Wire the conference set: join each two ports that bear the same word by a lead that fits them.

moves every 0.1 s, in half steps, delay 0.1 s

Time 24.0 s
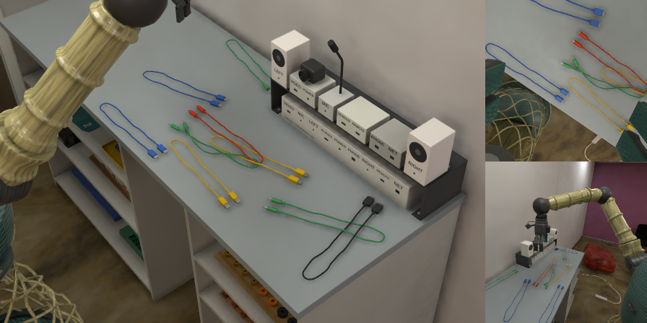C543 R440749656500600500585500447112e444667538

hold
B502500495
R500500500 B508500481
B515500464
R504502499 B521499450
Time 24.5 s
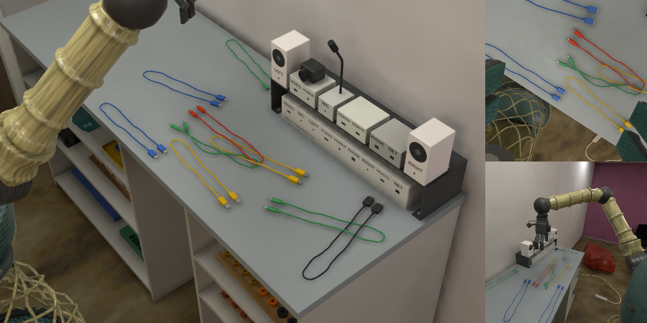C543 R445748653500600500583500444112e445667536

R504502497 B525499440
B526498436
R500498498 B525498439
B522499449
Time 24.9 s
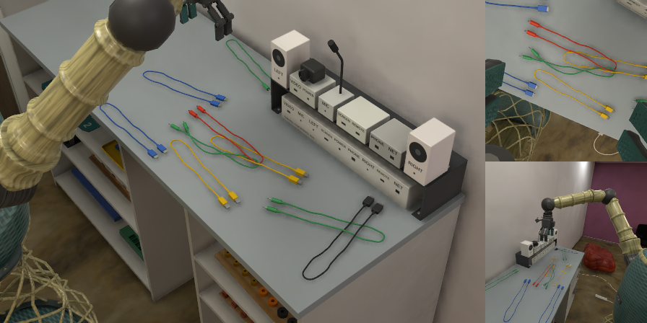C543 R471749632500600500571500430112e449667519

B517499463
R495500505 B509500478
R495498505
R492496503
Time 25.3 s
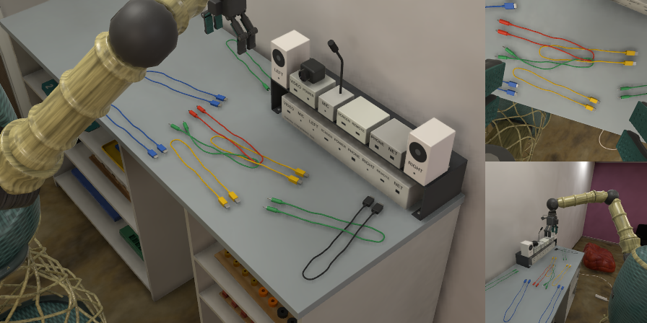C543 R482749621499600500564500423112e450668507

R496498503
hold
hold
hold
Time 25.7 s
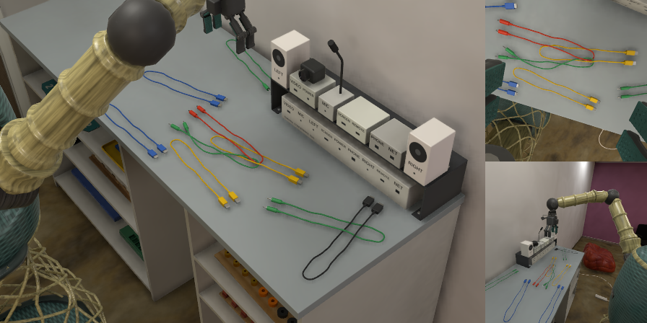C543 R482749621500600500564500423112e449667508

hold
hold
hold
hold
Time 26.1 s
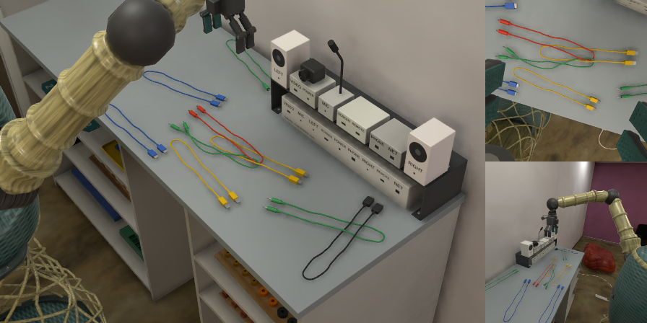C543 R482749621500600500564500423112e449667508

R500482498500498500460
R505468491500492500460
R519480466500472500460
R537506439502450498460e530542434
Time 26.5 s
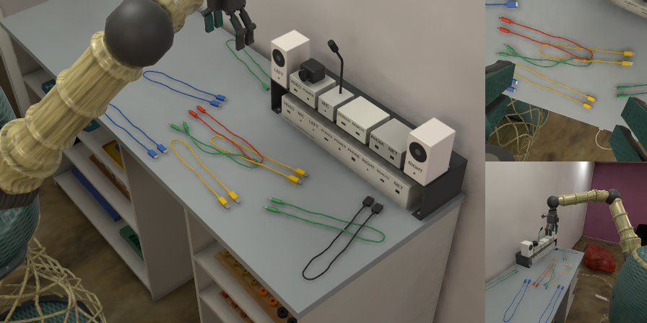C543 R483745620500600500568500427089e449667506

R547544427502438498470e544564422
R547576427500432500500e548574425
R542592434500434500500e547578431
R538596437502436500500e542578434
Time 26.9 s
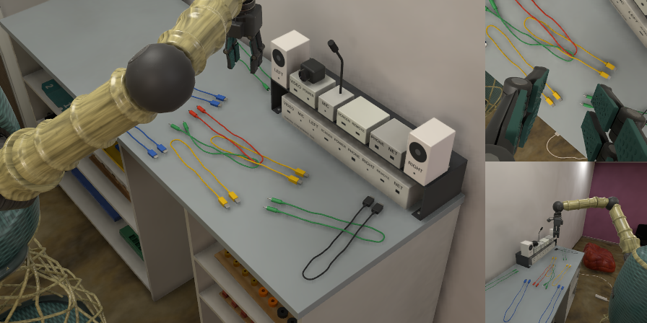C543 R492756604500600501594500466046e457679491

R538596435502436500500e536580437
R538596435502436498500e531582440
R539598439502436498500e527582443
R539596439500436500500e521578446
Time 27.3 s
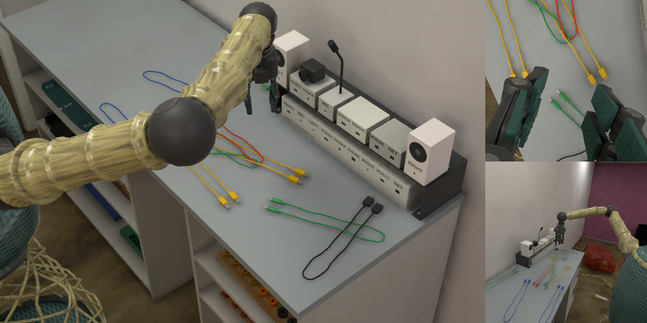C543 R501778590500600503599500514046e465697477

R538596437500436500500e516576449
R538596437502436500500e512574451
R539598439502436500500e509570454
R535598442500438500500e508566462
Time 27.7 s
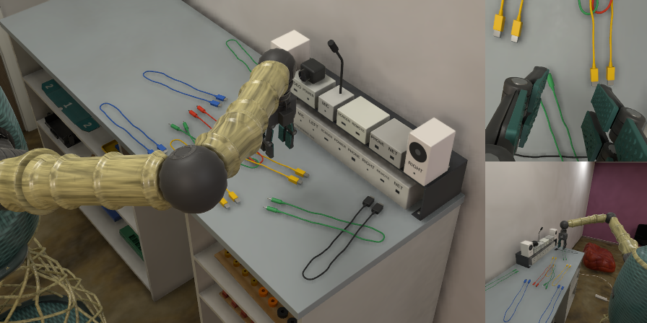C543 R509799576497600503581500559046e469714465

R529594453500442500500e508558474
R520586464500450500500e508544487
R511566480500464500500
R503542493500478500500
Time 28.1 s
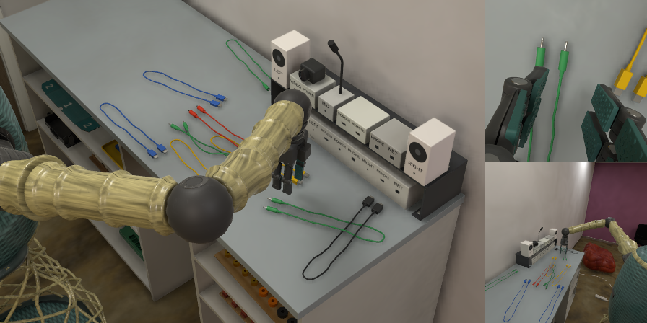C543 R515819566495600502551500586046e471726459

R498518500500490498500
R498502502500496498500
hold
hold
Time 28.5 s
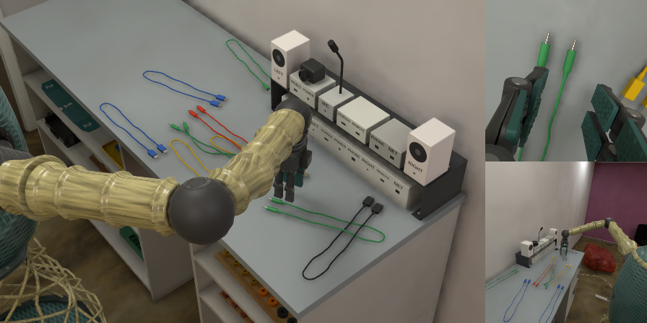C543 R515823566496600502544500590046e471728460

hold
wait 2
R496498503
hold
hold
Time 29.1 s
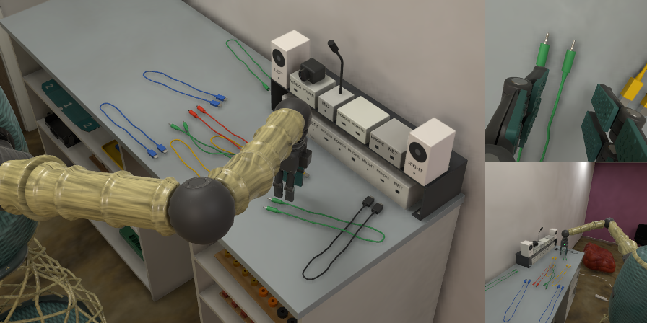C543 R515823566496600502545500590046e471728460

hold
R498512500500500500474
R496526499500498500500
R493536497
R493540497500498500500
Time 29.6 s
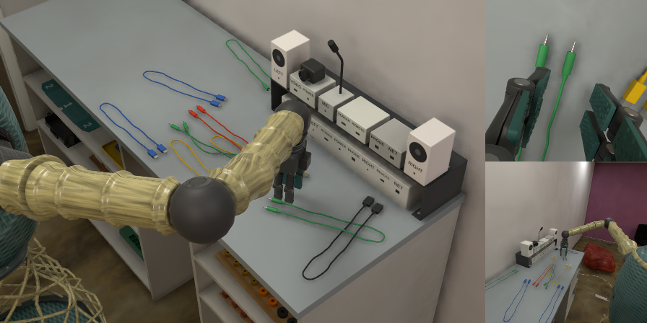C543 R515826566496600502544500590034e472728460

R496536499
R498528500500498500500e504514501
R498520500
R498516500
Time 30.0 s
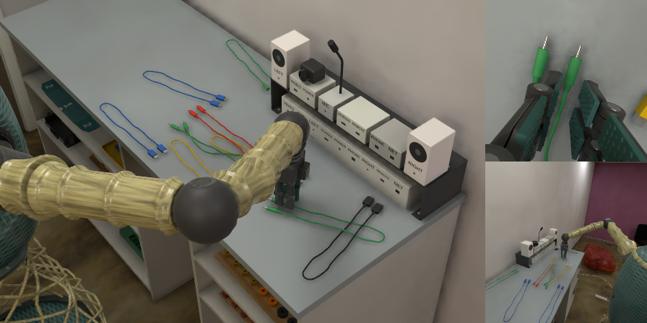C543 R514833566495600502543500590020e473731462

R498508500
R498502500
hold
hold
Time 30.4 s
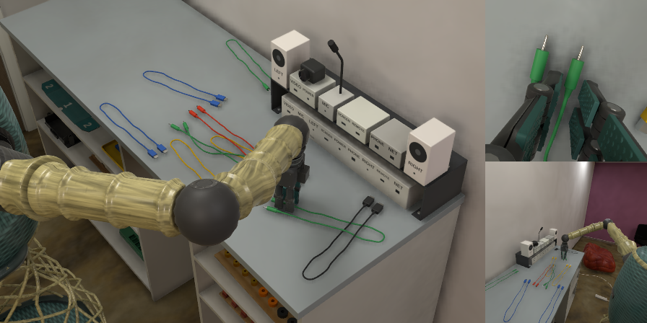C543 R514835565496600502543500590020e473731462

R498502500500500500480
hold
hold
hold
hold
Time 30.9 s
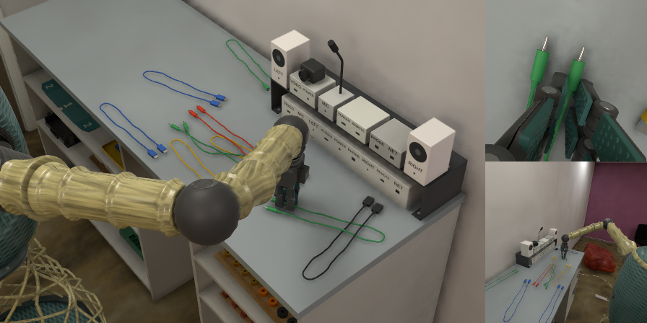C543 R514835565495600502543500590010e473731462

hold
R502484500500504500500
R504468499500510500500
R510462498502530500500
R517468495502550502500
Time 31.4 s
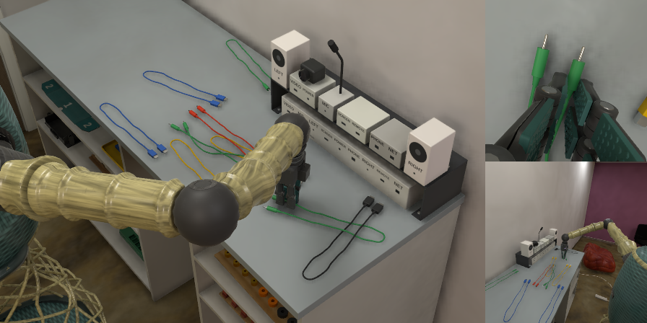C543 R514832565496600502546500589010e473731461

R525474494500562502500e494494491
R531478493500568502500e497496496
R532480497500572502500e498494498
R534482498502572500500
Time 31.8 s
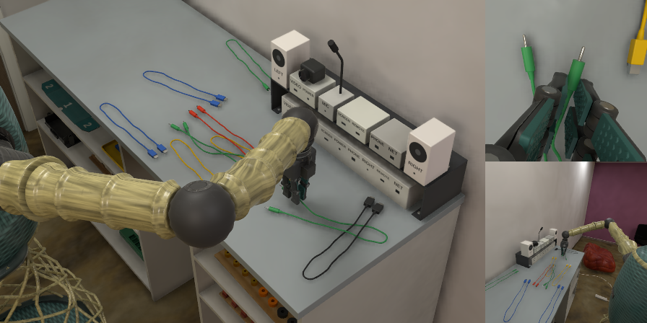C543 R519827564496600505579500561010e471729459

R538482500502572500500
R541484501502572500500
R543486503502572500500e505488515
R548488506502572500500e505488517
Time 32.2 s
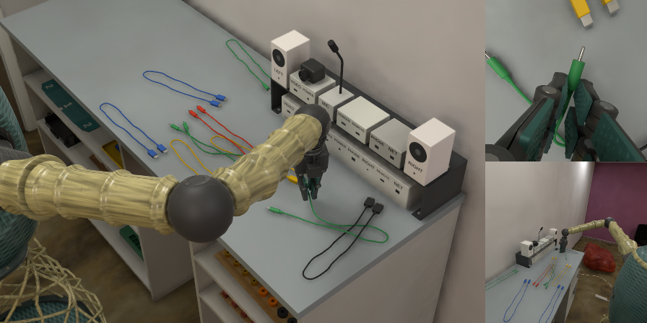C543 R528823563499600508599500510010e471726461

R550488508502570500500e506482525
R550492510502568498500e509482533
R549496512502566498500
R549502516502562498500
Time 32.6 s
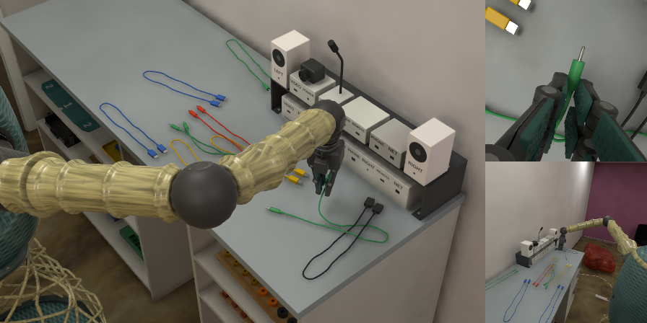C543 R539821565504600509591500458010e473723466

R550512522502554498500
R549522524502546498500
R538524524502532498500e518504546
R525520518502518500500
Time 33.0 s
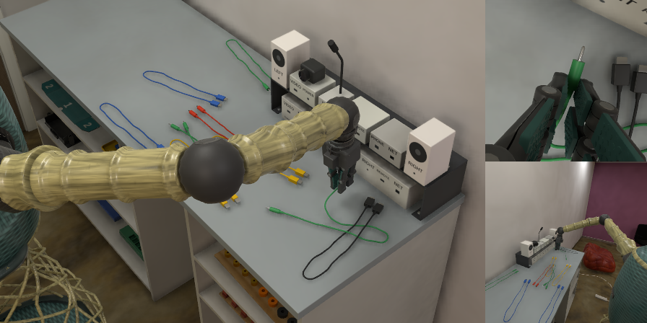C543 R550824569508599507566500425010e477720478

R510510509500508500500
hold
R498498502
hold
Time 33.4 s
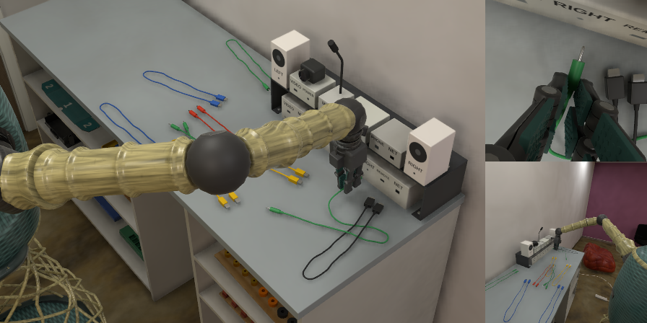C543 R554827571508599506559500420010e478721482

hold
R499500508
R501500518
R504500522
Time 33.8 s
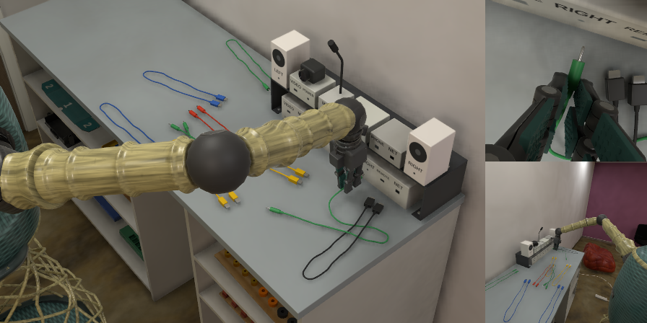C543 R554827572508599507560500420010e479721483

R507500517
R508498511
R505496507
R505498507
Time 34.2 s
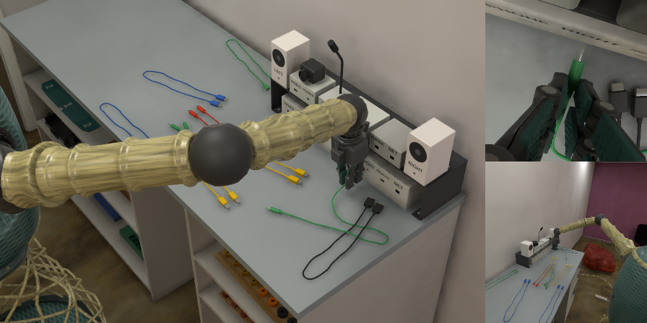C543 R555827575508599506560500420010e480720487

R508498509
hold
R503498504
R500498502502500498500
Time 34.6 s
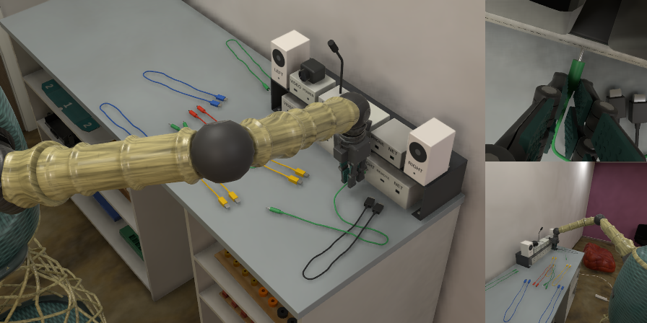C543 R557827576508599506559500419010e480721489

hold
hold
R505494505
R510492511
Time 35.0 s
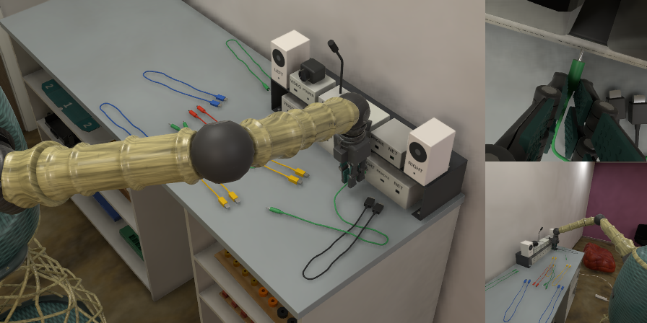C543 R557827577509599507559500419010e480721489

R512492512
R512494512
R514494514
R517494515
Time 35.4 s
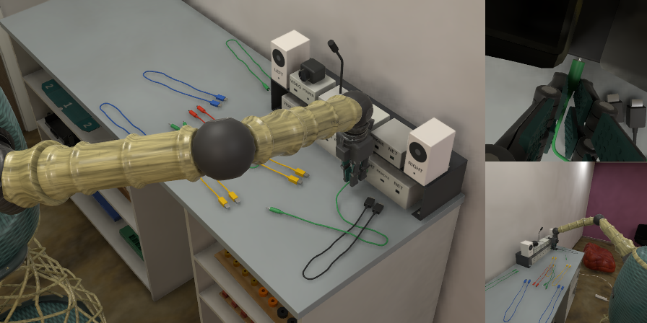C543 R558827577507600506559500420010e481721492

hold
hold
R507496507
R503496504e498502486
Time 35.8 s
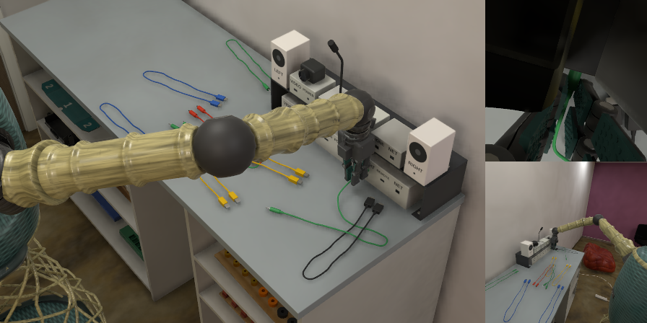C543 R559827578507600505559500419010e482721493

R501496504e500504488
hold
hold
hold
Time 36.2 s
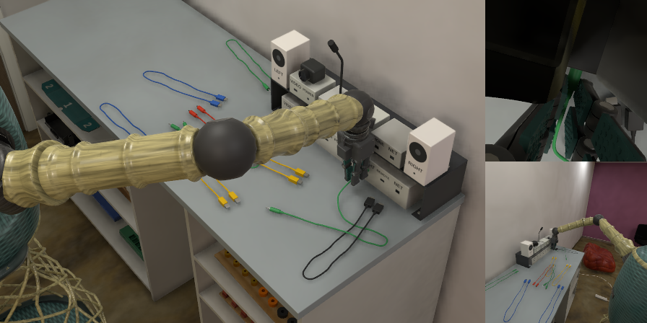C543 R559827578508600506559500419010e482721492

R501494506502500498536
hold
hold
hold
hold
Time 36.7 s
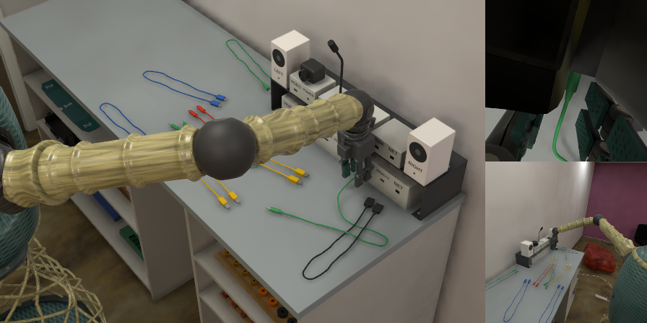C543 R559826579508599506559500419045e481721492

hold
R493490497
R487476492
R466464491500508500500
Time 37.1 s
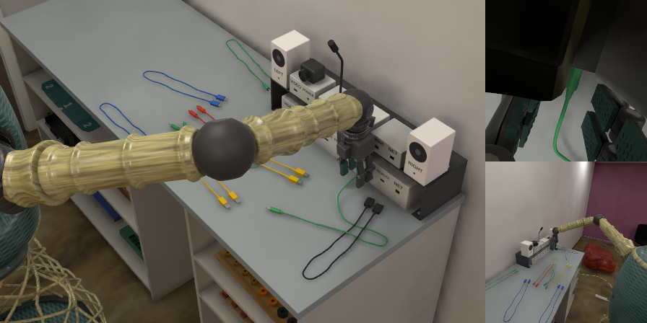C543 R559825578509599506559500419046e481721491

R437458500500524500500
R419464515498542502500e480456487
R414478534499562504500e484452515
R418494544499572504500e486448539
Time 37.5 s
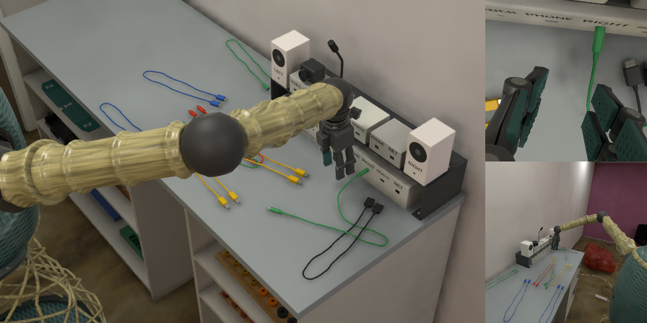C543 R545817580509599504539500408046e477713486

R421500548499574504500e488450553
R423502547499576506500e489454557
R423504547501576506500e487456559
R430516542501572504500e489464559
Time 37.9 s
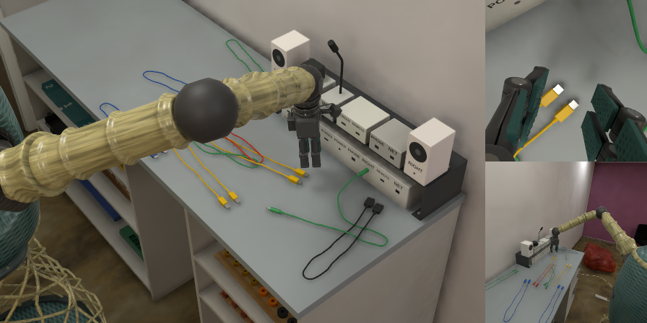C543 R528818590507600499483500401046e474702496

R441532536501566504500e495476558
R460540525503550504500e500490549
R480540511502530502500e505504530
R492528503500514502500
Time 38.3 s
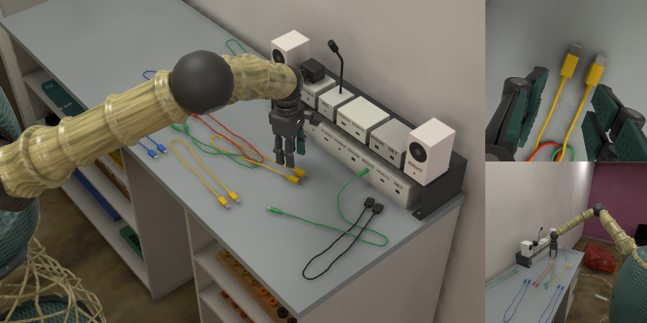C543 R517825597505600497443500418046e473696509

hold
hold
hold
R500500500
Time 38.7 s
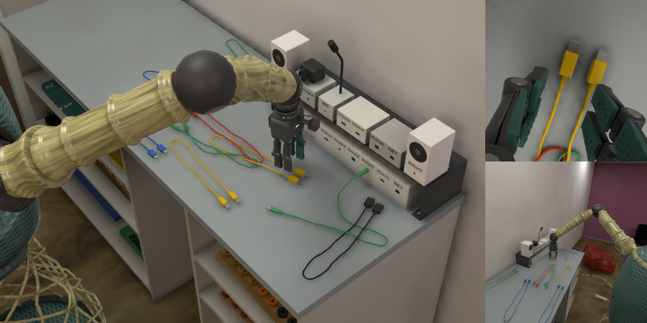C543 R517827597504600497440500420046e474698511

hold
hold
R500500500
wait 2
R500500500
hold
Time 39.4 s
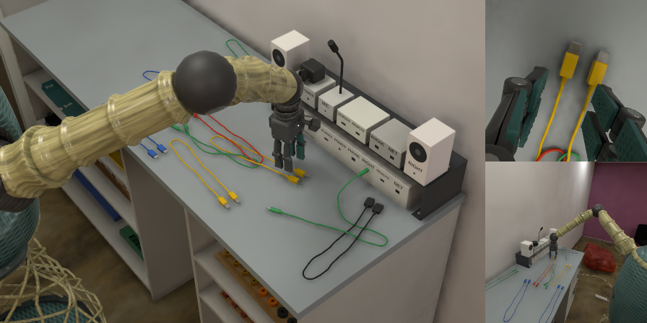C543 R518828597504600497441500420046e474698511

R498502500502500500477
R493514509505502503500
R488526516505502505500
R490532516503500506500
R497530509
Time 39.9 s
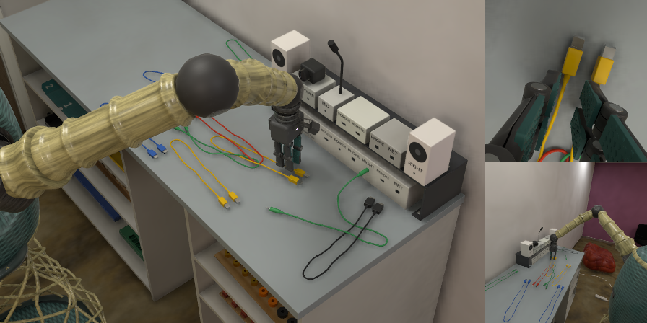C543 R516831598502600499440500420023e475700512

R506522497e508516499
R513510490500500498500e505510493
R513504490497500494500
R509502492495500493500
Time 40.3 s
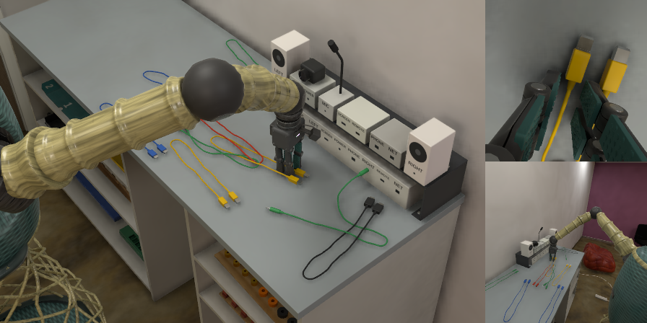C543 R517836598501600500440500420023e477703512

hold
R502504500499500496500
hold
hold
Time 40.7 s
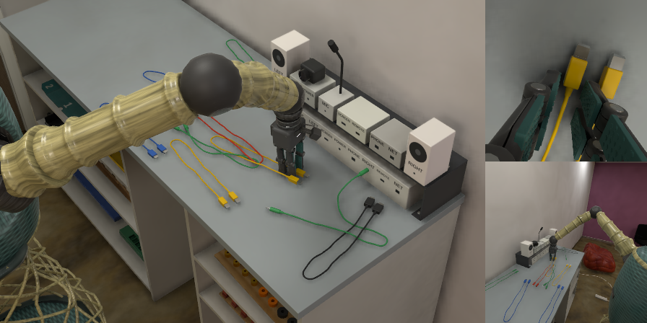C543 R518835598504600498440500420023e476702514

R502504500500500498477
hold
hold
hold
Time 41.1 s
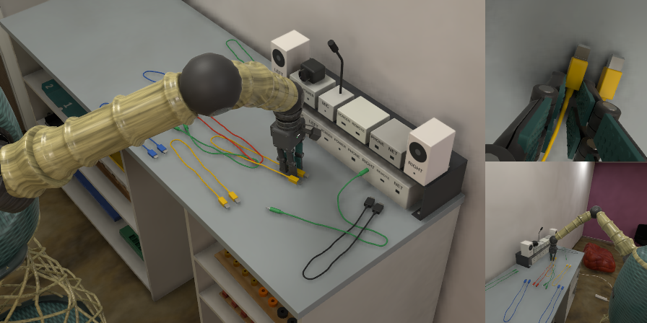C543 R518835597504600498440501420013e476702514

R502504500500500500500
hold
hold
hold
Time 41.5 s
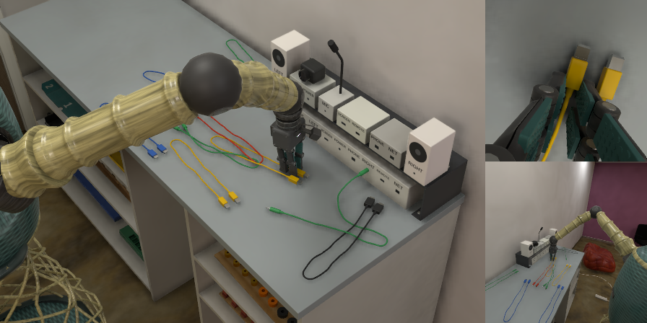C543 R518835597504600498440500420013e476702514

hold
hold
hold
R502488500500498500500
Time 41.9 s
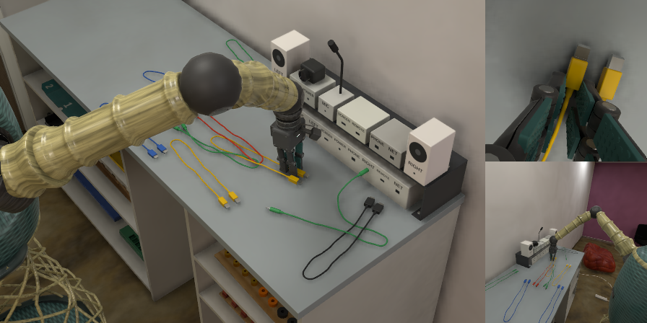C543 R518835597504600497440500420013e476702515

R505470495500492500500
R516464485500470498500e498500462
R526468473499450496500e503514447
R537476468499436496500e504520440
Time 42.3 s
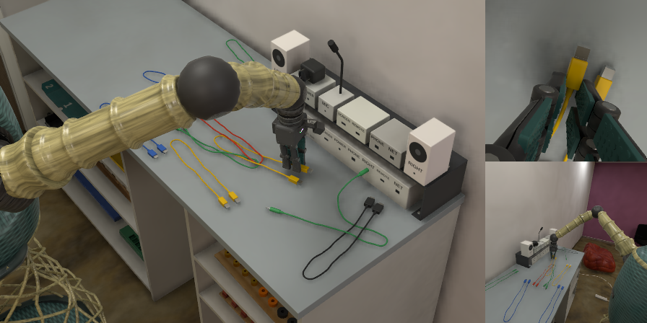C543 R521830595505600498453501412013e475701510

R542480463497430496500e504526439
R542480461497428496500e503530435
R542476461499426496500
R546474458501428496500
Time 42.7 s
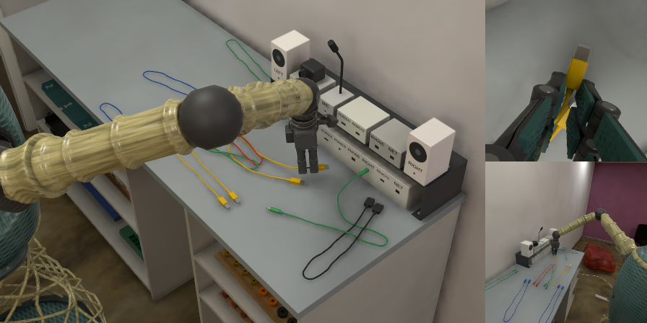C543 R530825587508600501504501400013e476706496

R550478461502430498500e500534441
R556498481500440498500e510540472
R557518501500452498500e517538507
R545526515500470498500e518528523
